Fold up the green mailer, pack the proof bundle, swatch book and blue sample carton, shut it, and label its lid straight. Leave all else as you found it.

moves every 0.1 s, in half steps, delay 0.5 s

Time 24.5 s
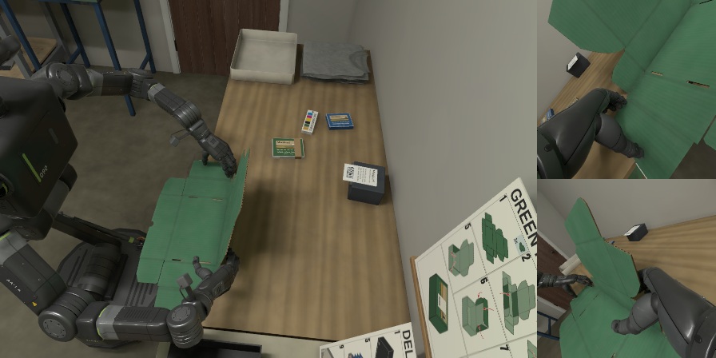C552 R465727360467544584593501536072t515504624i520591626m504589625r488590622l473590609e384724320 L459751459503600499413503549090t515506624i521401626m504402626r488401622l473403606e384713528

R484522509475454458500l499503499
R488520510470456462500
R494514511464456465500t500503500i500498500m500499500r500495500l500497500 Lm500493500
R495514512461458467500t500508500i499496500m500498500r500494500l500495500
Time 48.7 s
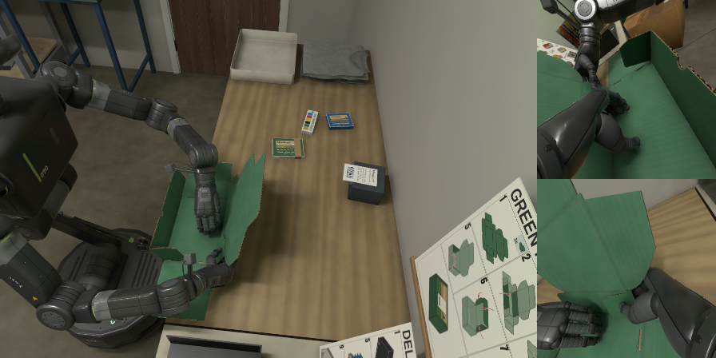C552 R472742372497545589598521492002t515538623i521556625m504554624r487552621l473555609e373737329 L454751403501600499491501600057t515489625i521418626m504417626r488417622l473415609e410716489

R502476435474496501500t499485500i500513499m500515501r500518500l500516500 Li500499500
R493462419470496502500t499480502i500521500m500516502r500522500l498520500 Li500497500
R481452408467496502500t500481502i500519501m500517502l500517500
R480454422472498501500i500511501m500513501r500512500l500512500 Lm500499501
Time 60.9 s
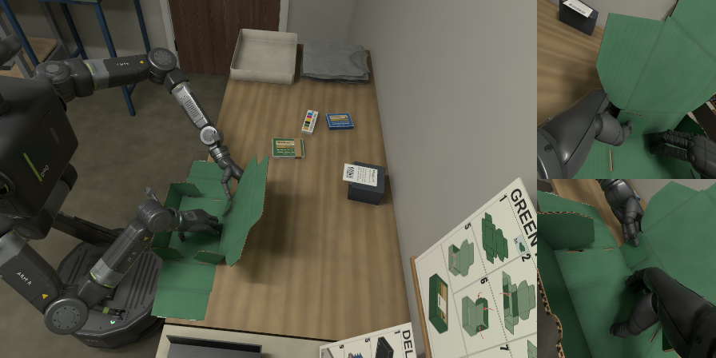C552 R450751393501600500586499551081t515498624i521594626m504593625r487595622l473595607e381730324 L475742420484544411402479507001t516458620i520441624m504443623r487441622l472438609e411686517

Lt501475488
L499500496t501476489i501521490
Lt500480491i502519491m501506497
Lt500484493i502516493
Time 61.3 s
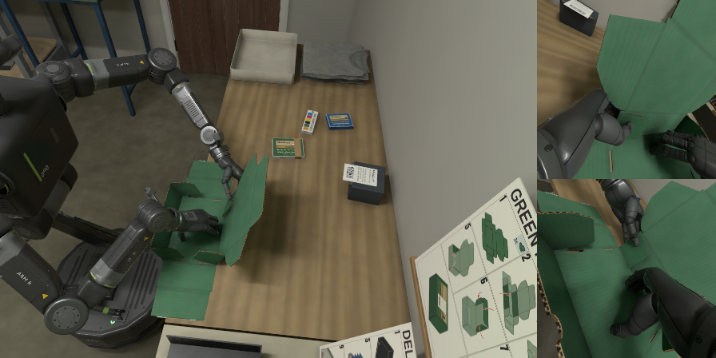C552 R450751393501600500586499551081t515498624i521594626m504593625r487595622l473595607e381730324 L475742420485543411402479507000t516459621i520442624m505444623r487445622l473443610e411686517

L500500500500500497500t500492497i499507498m500502499
L502496506501500492500t498499499i494499500m499499500
L505496515501500486500t499500499i496499500m499498500r500499500l500499500
L506496522503500485500t499499500m499500500
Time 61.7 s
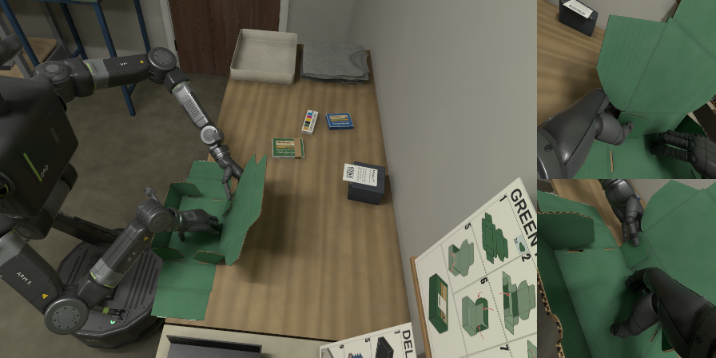C552 R450751393501600500586499551081t515498624i521594626m504593625r487595622l473595607e381730324 L476742420484544412402479507000t516459622i519443625m504445623r487446622l473446610e411685517

L509494532507502486500t499500500i499500500m500499500r500498500l500498500
L511492538513502491500t499501500i500499499m500498500r500497500l500497500
L513482555522502494500t499509500i500492499m500491500r500489500l500489500
L509472566526502496500t499518501i501484498m500485501r500483500l500483500
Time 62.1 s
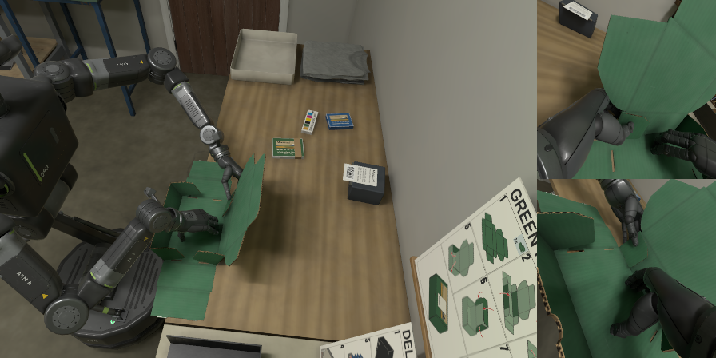C552 R450751393501600500586499551081t515498624i521594626m504593625r487595622l473595607e381730324 L476742421486545412402483507004t516461622i518441626m504444624r487446622l473446610e410687518

L503460582530504498500t500521502i502481500m500481502r500481500l500483500
L492450592533504498500t500519501i503484500m501483501r500481500l500481500
L492456576526502499500t500511501i502491501e477408522
L494476539516502500500l500492499e488450510
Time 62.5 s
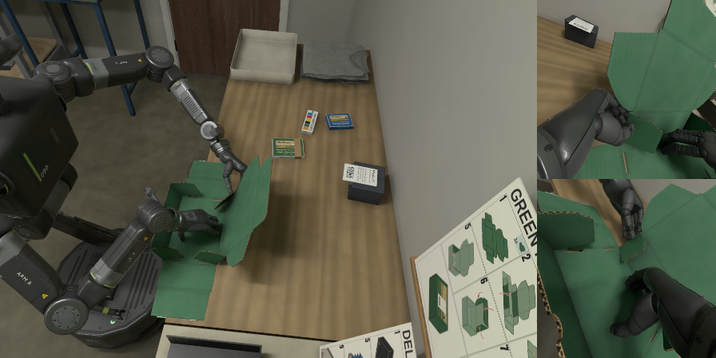C552 R450751393501600500586499551081t515498624i521594626m504593625r487595622l473595607e381730324 L477741427488551415401489507007t516463622i518440625m504442624r487444622l473443609e408687520

Lm500498500e500486500
L500502497
hold
hold
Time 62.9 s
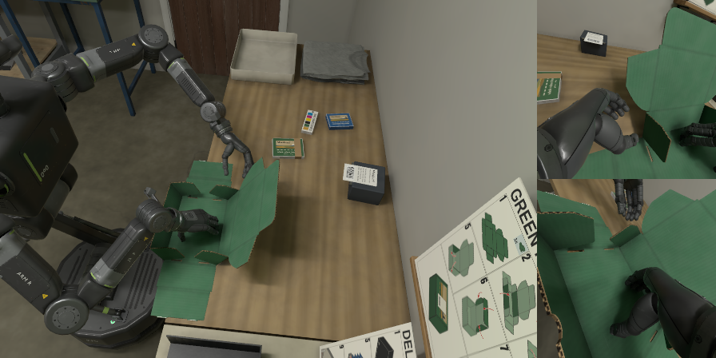C552 R450751393501600500586499551081t515498624i521594626m504593625r487595622l473595607e381730324 L477733445488567427401490507053t515487624i520418625m504420625r487419622l472418610e404666526

hold
hold
L500500497
hold
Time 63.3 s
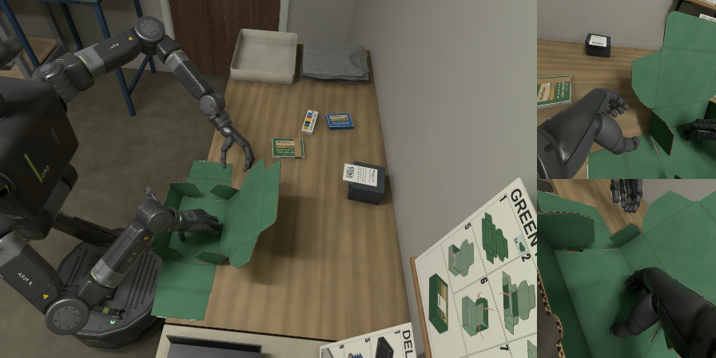C552 R450751393501600500586499551081t515498624i521594626m504593625r487595622l473595607e381731324 L477733446487569429401490507056t515488624i520417625m504418625r487417622l472416609e404664526

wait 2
Le495512504
Le491528511
Le486538515
L497502500e486544515
Le485544513
Le484550512
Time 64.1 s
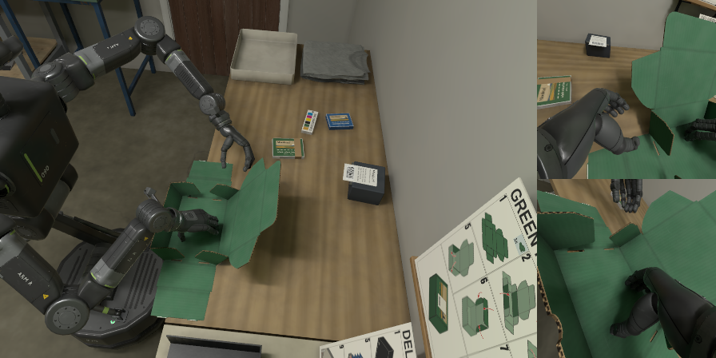C552 R450751393501600500586499551081t515498624i521594626m504593625r487595622l473595607e381731324 L477733446487569429401490508056t515488624i520417625m504418625r487417622l472416609e404664526

Le484554509
Le488550505
L502500499e487552503
Le486554502
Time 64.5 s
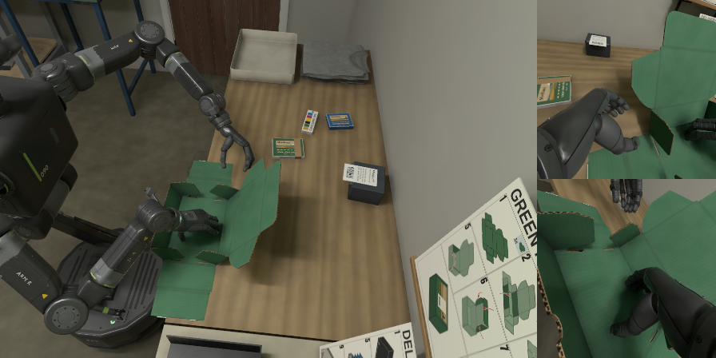C552 R450751393501600500586499551081t515498624i521594626m504593625r487595622l473595607e381730324 L477733446487569429401490508056t515488624i520417625m504418625r487417622l472416609e401672529

Le485558497
Le488554495
Le486554493
Le487560488
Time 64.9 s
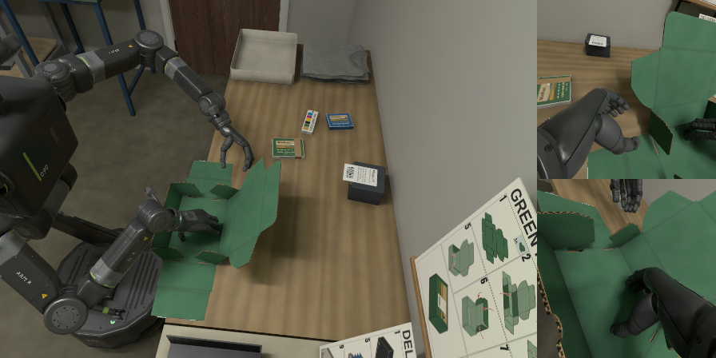C552 R450751393501600500586499551081t515498624i521594626m504593625r487595622l473595607e381730324 L477733446487569429401490508056t515488624i520417625m504418625r487417622l472416609e399681530

Le487562485
Le486564481
Le488564476
Le488566471
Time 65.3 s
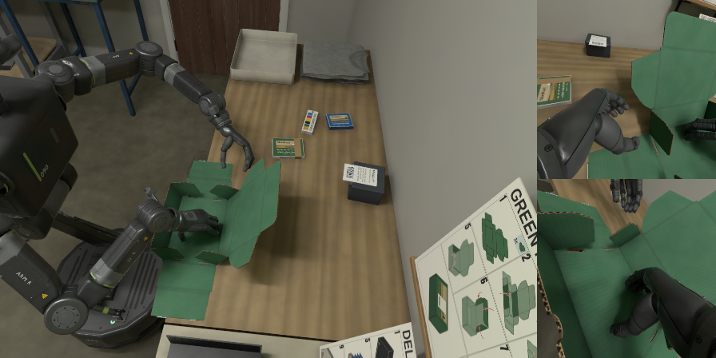C552 R450751393501600500586499551081t515498624i521594626m504593625r487595622l473595607e381730324 L477733446487569429401490507056t515488624i520417625m504418625r487417622l472416609e397689530

Le488566465
Le489570457
Le489568451
Le491568444
